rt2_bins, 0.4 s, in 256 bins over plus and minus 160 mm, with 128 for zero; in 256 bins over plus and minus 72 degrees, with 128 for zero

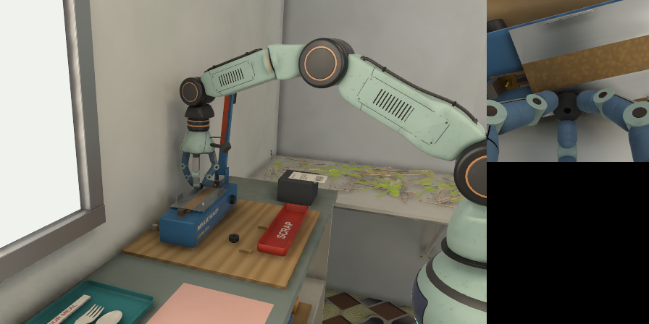R 633 -107 105, 1 -1 -100, 66 75 0, 20, tips 0 -18 146, 15 9 146, -16 8 146. Base. Camera 171 836 456, 32 -91 -27, -94 -34 3

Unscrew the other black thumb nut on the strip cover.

0 128 128 128 128 129 211 245 128 128 128 128 128 128 128 128 128 128 128 128
